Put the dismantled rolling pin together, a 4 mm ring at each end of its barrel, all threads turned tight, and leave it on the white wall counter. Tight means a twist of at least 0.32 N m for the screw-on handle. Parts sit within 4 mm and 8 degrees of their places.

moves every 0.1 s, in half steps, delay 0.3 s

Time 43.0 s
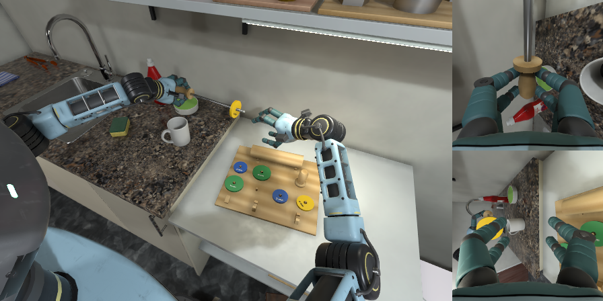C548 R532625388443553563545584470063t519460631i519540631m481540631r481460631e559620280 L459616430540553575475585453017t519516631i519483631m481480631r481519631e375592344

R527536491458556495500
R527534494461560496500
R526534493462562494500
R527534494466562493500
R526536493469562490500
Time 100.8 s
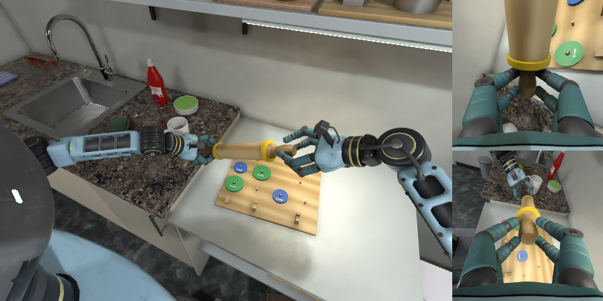C548 R540602341433554551539468586024t519480631i519520631m481520631r481480631e582584238 L486644380567563540492559420017t518516631i519483631m481480631r481518631e375608341

hold
Rt500505500i500495500m500495500r500505500
R499498499496502501500
Rt500505500m500495500r500505500
R497498497493506504500t500505500i500495500m500495500r500505500
R497498497482514513500t500505500i500495500m500495500r500505500
R497498497466528526500t500505500i500495500m500495500r500505500
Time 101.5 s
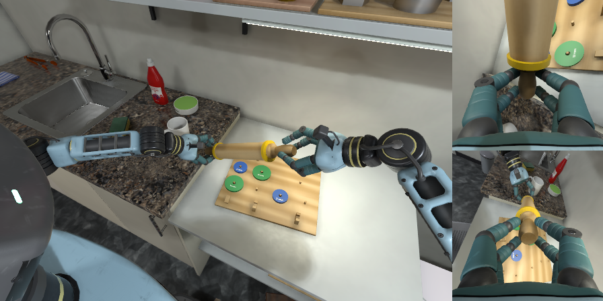C548 R540602341433554550535463586018t519483631i519517631m481517631r481483631e582584238 L486644380567563540492559420017t518516631i519483631m481480631r481518631e375608341

R497498497442548543500t500501500i500498500m500498500r500505500e498492504
R497500497421564559500t500503498i500496498m500496498r500504498
R497498497408574568500t500507497i500491496m500490495r500508496
R497498497404578573500t500511495i500486493m500484492r500513493
R499498499404578573500i500486494m500484493r500514494
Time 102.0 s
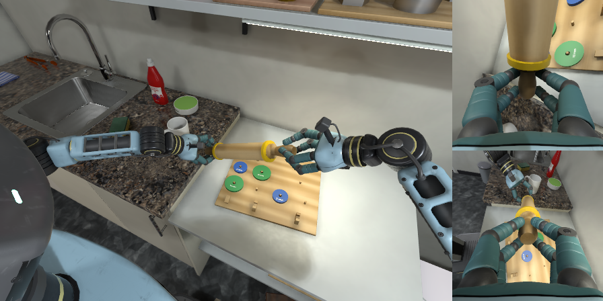C548 R540602341433554550552486584008t519488632i519512631m481513632r481489631e582584238 L486644380567563540492559420017t518516631i519483631m481480631r481518631e375608341

R499498499404578573500i500486494r500513494e499490501
R497498497404578573500r500513494
R497498497404578573500
R497498497401578572500m500487494
R499498496401578572500
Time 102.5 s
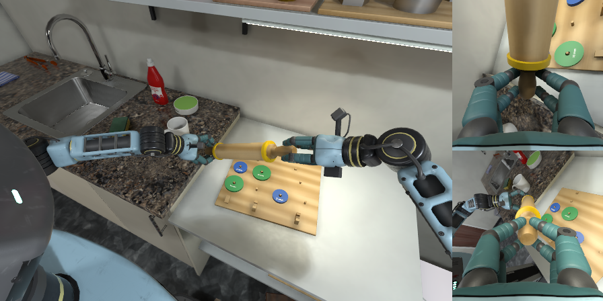C548 R540603341432554550571566525002t519491630i519510630m481510630r481491630e582583238 L486644380567563540492559420017t518516631i519483631m481480631r481518631e375608341

R497498497401580572500
R499498496404580573500
R497496497404580573500e499492501
R497496497404578573500
R497496497402578574500
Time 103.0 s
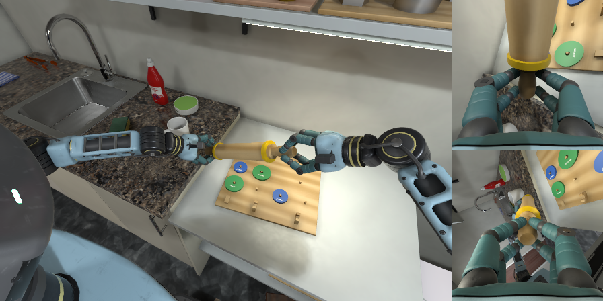C548 R540603341432554550515577438002t519491630i519509630m481509630r481491630e581582237 L486644380567563540492559420017t518516631i519483631m481480631r481518631e375608341

R497498497402578574500
R499498496402578574500
R499498496404578573500e499488501
R497498497404578573500
R497496497401578572500
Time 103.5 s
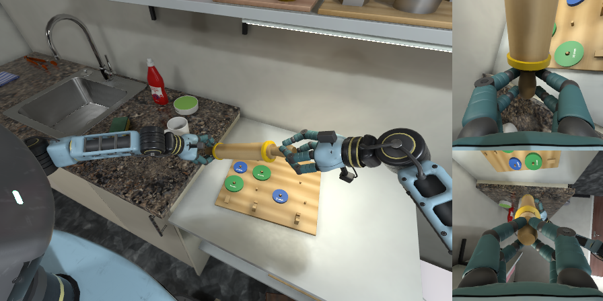C548 R539603341433554551442504419002t519491630i519509630m481509630r481491630e581581237 L486644380567563540492559420017t518516631i519483631m481480631r481518631e375608341

R497496497401578572500
R499498499402578574500
R499498499404578573500
R500498497404578573500e497484503
R499496496402578574500
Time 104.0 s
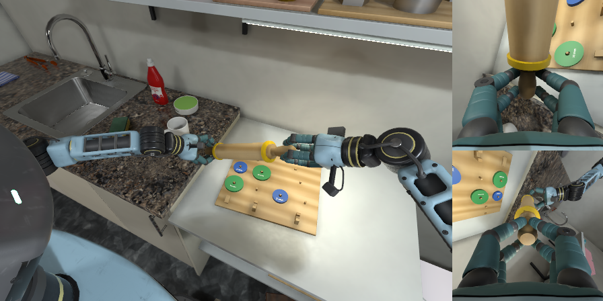C548 R539602341433554551432427489002t519491630i519509630m481509630r481491630e581579237 L486644380567563540492560420017t518516631i519484631m481480631r481518631e375608341

R499496496405576571500
R499496499424562556500
R497498497445544540500e496476504
R497498497461532528500e490452504
R499498496474520519500e487444501
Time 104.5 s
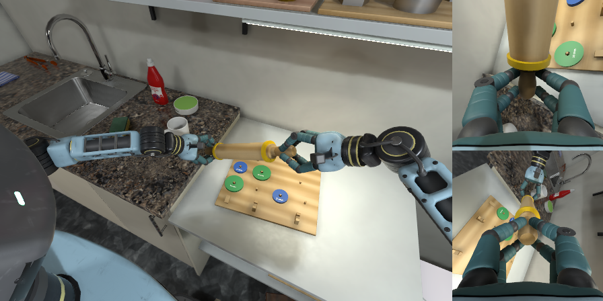C548 R539602341433554550496429571002t519491630i519510630m481509630r481491630e581576237 L486644380567563540492559420017t518516631i519483631m481480631r481518631e375608341

hold
R500498497497504503500
hold
L499498499
hold
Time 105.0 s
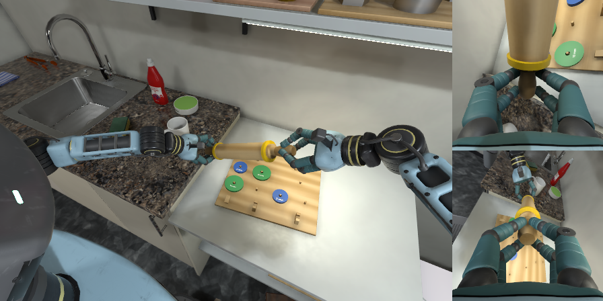C548 R539602342433555550528456586002t519491630i519509630m481509630r481491630e579569237 L486644380567563540492559420017t518516631i519483631m481480631r481518631e375608341

Rt499504498i500491496m500491496r500509496
R499496496503498497500t499497500i500501499m500501499r500499499
R499496496516486488500t499490501i500509501m500509501r500491501e506518503
R497496497532474476500t499489501i500511501m500511501r500489501e508532503
R499498496557454458500t500490501i500511501m500511501r500489501e511548503
R497498497576438444500t500496501i500506501m500506501r500494501
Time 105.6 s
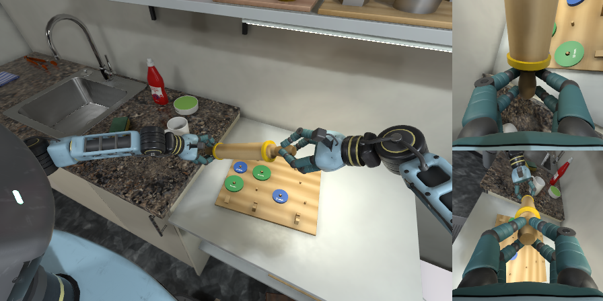C548 R540603342433555550528456585003t519490630i519510630m481510630r481490630e579569237 L487644380567563540492559420017t518516631i519483631m481480631r481518631e375608341

R499498496590428433500i500502500m500502500r500498500
R497496497595424429500t500501500i500499500
R496498496596422427500i500499500m500499500
R496498496596422427500
R497500497596422427500
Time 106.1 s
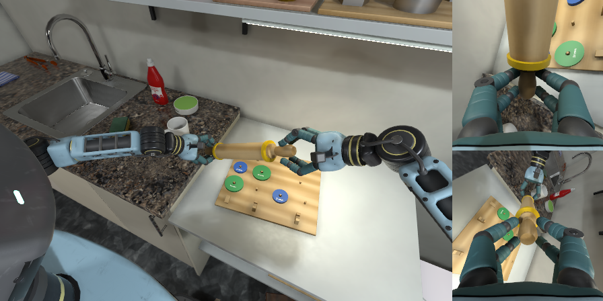C548 R540602342433555550481422560026t519479631i519521631m481521631r481479631e581576237 L487644380566563540492559420017t518516631i519483631m481480631r481518631e375608341

R497498497596422427500
R497498497596422427500
R496498496596422427500
R497498497596422427500e500500503
R497498497598422426500
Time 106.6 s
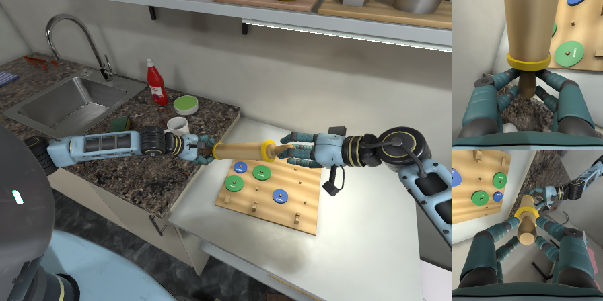C548 R540602341433554551428437473024t519480631i519520631m481520631r481480631e581579237 L487644380567563540492559420017t518516631i519483631m481480631r481518631e375608341

R497498497598422426500
R497500497596422427500
R497500497596422427500
R499498499596422427500 L497496497
R499498499598422426500
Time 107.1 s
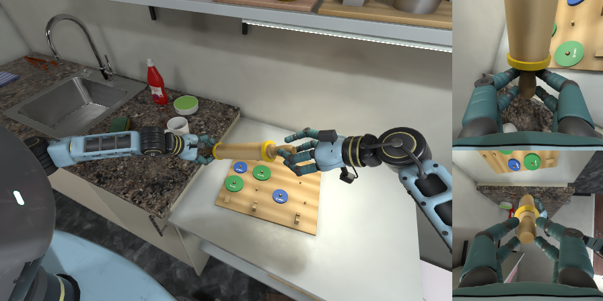C548 R540602341433554551452520415024t519480631i519520631m481520631r481480631e581580237 L487644380567563540492559420017t518516631i519483631m481480631r481518631e375608341

R497498497596422427500e500498506
R497498497596422427500
R497498497596422427500
R497498497598422426500
R499498496598420426500
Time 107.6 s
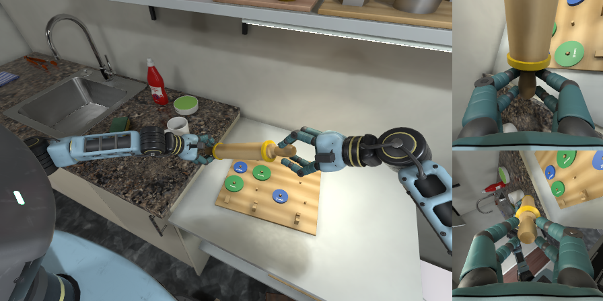C548 R540602341433554551528582449024t519480631i519520631m481520631r481480631e581582237 L487644380567563540492559420017t518516631i519483631m481480631r481518631e375608341

R497498497596420427500
R499498499595422429500
R499498499586432437500
R499498499570444449500
R497498497545464466500
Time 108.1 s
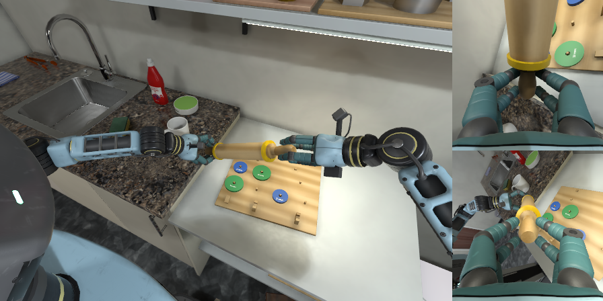C548 R540602341433554550574555539024t519480631i519520631m481520631r481480631e581583237 L486644380567563540492559420017t518516631i519483631m481480631r481518631e375608341

R497498497522482482500
hold
hold
hold
R496498498499502501500t500505500i500495500m500495500r500505500
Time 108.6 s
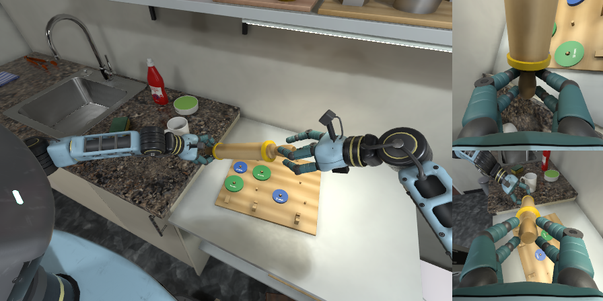C548 R540602341433554550561501579024t519480631i519520631m481520631r481480631e582584237 L487644380567563540492559420017t518516631i519483631m481480631r481518631e375608341

R496498498497502503500
R497498497497504503500t500505500i500495500m500495500r500505500
R497500497494506505500t500505500i500495500m500495500r500505500
R497500497484514512500t500505500i500495500m500495500r500505500e498492504
R497498497469524523500t500505500i500495500m500495500r500505500
R497498497446542539500t500503500i500495500m500497500r500505500
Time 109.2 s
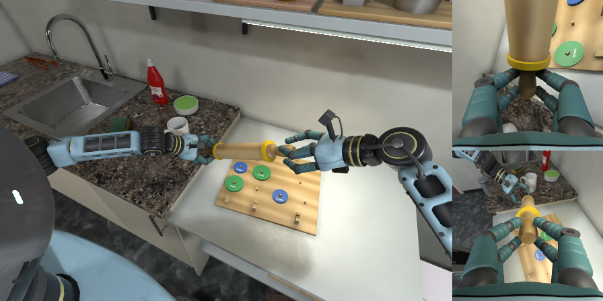C548 R540602341433554550561502579015t519484631i519516631m481516631r481484631e582584238 L486644380567563540492559420017t518516631i519483631m481480631r481518631e375608341

R497498497429558552500t500502499i500497499m500496499r500503499
R496500498417568563500t500506497i500492496m500490496r500508496
R496500498414572566500t500510495i500486493m500484492r500514493
R497500497412572567500t500510495i500485492m500484492r500515492
R497498497411572566500i500486493m500485493r500515493
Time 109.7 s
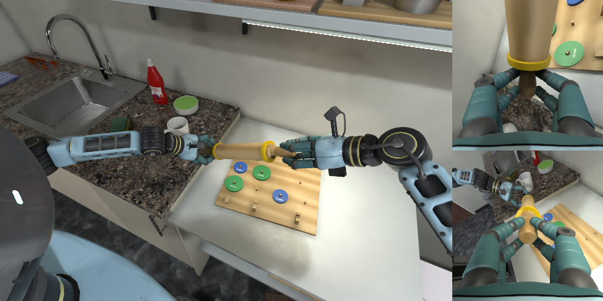C548 R540602341433555550573537558006t519489632i519511631m481513632r481489631e582583237 L486644380567563540492559420017t518516631i519484631m481480631r481518631e375608341

R497498497410572567500e498488504
R497498497410572567500
R497498497411572566500t499508497
R497498497411572566500
R497498497411572566500
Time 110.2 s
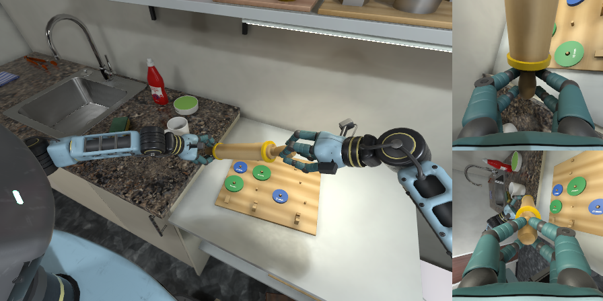C548 R540602341433554550550583477001t519491630i519509630m481510630r481490630e581582237 L487644380567563540492560420017t518516631i519483631m481480631r481518631e375608341

R497498497411572566500
R496498498411574566500
R496498498411574566500
R496498498411572569500e499488501
R497498497411572569500
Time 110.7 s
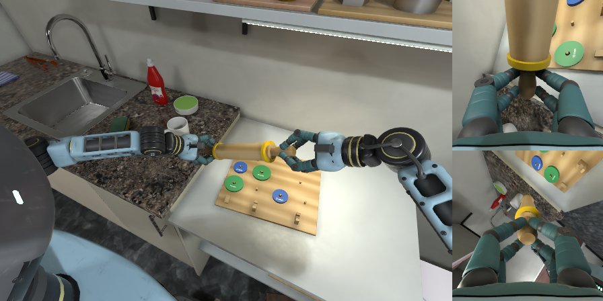C548 R539603341433554550481553417001t519491630i519509630m481510630r481490630e581581237 L487644380567563540492560420017t518516631i519484631m481480631r481518631e375608341

R499498499412572567500
R499498499412570564500
R496498498426560555500
R496498498440548544500
R496498498452538536500
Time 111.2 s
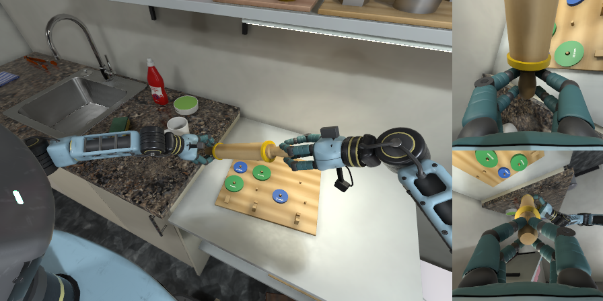C548 R539602341433554551429473435001t519491630i519509630m481510630r481491630e581579237 L486644380567563540492559420017t518516631i519483631m481480631r481518631e375608341

R497500497456534532500
R497500497458534531500
R497498497459534529500 Li499542471m499547465r499456468
R497498497466528526500
R497498497477520519500 Lt501470483i499543470m499548465r499457469
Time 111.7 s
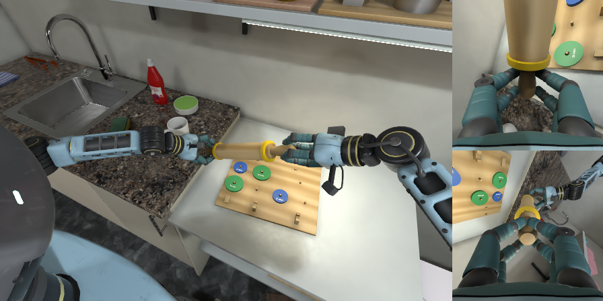C548 R539602342433554550431429485000t519491630i519507629m481510630r481492630e581579237 L486644380567563539491559420017t518516630i519483631m481480631r481518631e375608341

R497498497482514513500
R496498498484512512500
R497498497501498499500 L497496497499500496500
hold
hold
